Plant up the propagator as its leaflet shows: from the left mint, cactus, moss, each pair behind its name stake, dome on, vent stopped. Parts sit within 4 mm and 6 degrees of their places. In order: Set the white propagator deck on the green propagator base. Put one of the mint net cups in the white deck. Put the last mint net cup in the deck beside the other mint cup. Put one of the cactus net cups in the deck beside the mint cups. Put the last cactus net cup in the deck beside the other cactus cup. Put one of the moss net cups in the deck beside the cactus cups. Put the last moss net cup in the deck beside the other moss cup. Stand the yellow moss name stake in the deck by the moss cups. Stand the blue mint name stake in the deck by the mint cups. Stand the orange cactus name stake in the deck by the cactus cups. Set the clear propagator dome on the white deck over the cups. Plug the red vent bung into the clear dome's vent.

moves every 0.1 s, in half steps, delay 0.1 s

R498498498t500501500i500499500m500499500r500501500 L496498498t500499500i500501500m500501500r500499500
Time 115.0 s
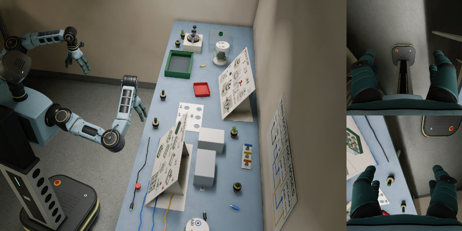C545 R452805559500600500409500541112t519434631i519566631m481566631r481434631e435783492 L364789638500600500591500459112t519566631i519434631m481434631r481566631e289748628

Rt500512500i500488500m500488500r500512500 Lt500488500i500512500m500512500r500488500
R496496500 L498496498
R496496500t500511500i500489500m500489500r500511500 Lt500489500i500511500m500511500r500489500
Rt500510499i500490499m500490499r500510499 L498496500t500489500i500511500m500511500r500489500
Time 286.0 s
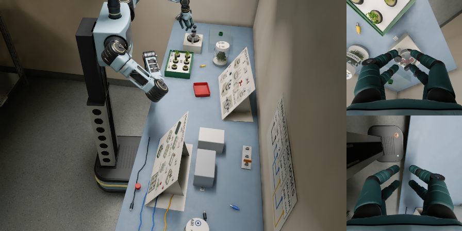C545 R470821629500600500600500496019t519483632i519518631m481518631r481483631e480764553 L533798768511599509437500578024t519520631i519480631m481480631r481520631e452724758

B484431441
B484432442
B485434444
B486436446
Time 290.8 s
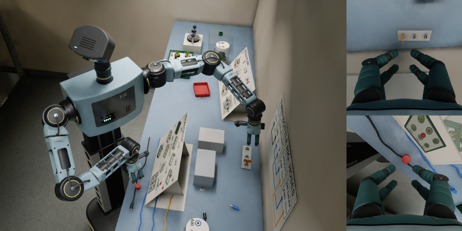C545 R458825472500600500560500420037t519473632i519526631m481526631r481474631e405765418 L605804511514599497521500598024t519520631i519480631m481480631r481520631e547725566

R498548488 L498614492
R496530493r500499500 L499596494
L498574496
L497544499
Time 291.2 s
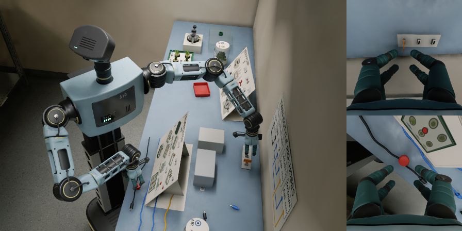C545 R458833470500600500560500420042t519471632i519529631m481529631r481471631e403766418 L605822510513599498520500598024t519520631i519480631m481480631r481520631e549730558

L496522500
hold
hold
hold
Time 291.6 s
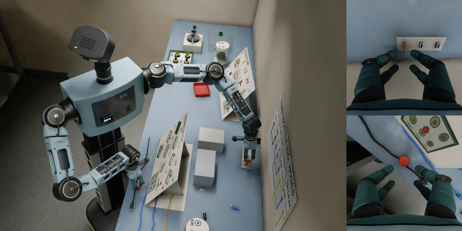C545 R458834470500600500560500420042t519471632i519530631m481530631r481471631e403767418 L605827510514599497521500598024t519520631i519480631m481480631r481520631e550732555

hold
R498514501 L497512499
R498530501 L498526501
R498548501 L498544501
R496558502e505514513 L498556501e502524465
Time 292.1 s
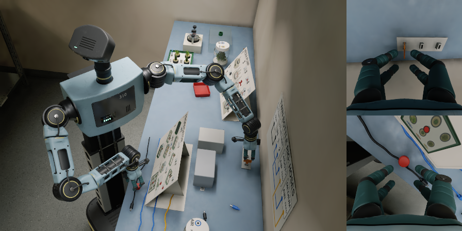C545 R458836470500600500560500420042t519471632i519530631m481530631r481471631e403767419 L605829510514599497521500598024t519520631i519480631m481480631r481520631e550733554

R496556502 L498554501e501526463
R498546501500500500500 L498544501
R496530500 L498526501
L496512500
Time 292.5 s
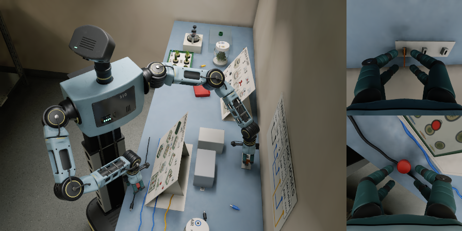C545 R458844470500600500560500420042t519471632i519530631m481530631r481471631e403769421 L605838510513599497521500598024t519520631i519480631m481480631r481520631e550737549

hold
hold
hold
hold
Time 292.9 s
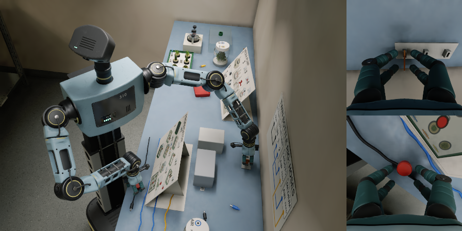C545 R458846470500600500560500420042t519471632i519530631m481530631r481471631e403770422 L605840510514599497521500598024t519520631i519480631m481480631r481520631e550738548

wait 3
R498500501t500506500i500495500m500495500r500505500 L498498501t500495500i500505500m500505500r500495500
hold
Rt500506500i500494500m500495500r500505500 Lt500495500i500505500m500505500r500495500
Rt500506500i500494500m500495500r500505500 Lt500495500i500505500m500505500r500495500
R498498501t500506500i500494500m500495500r500505500 Lt500495500i500505500m500505500r500495500
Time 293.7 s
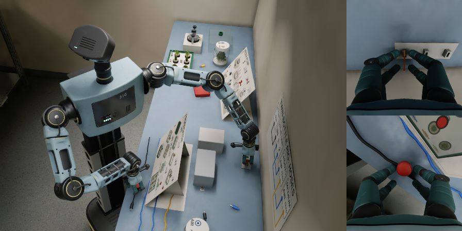C545 R458847470500600500560500420033t519476632i519525631m481525631r481475631e403770422 L606840510514599497521500598015t519515631i519484631m481484631r481516631e550738548

Rt500506500i500494500m500495500r500505500 L496496500t500495500i500505500m500505500r500495500
Rt500501499i500499499m500495500r500505500 Lt500495500i500505500m500505500r500495500
Ri500499499m500495500r500505500 Lt500495500i500505500m500505500r500495500
Rm500495500r500505500 Lt500495500i500505500m500505500r500495500
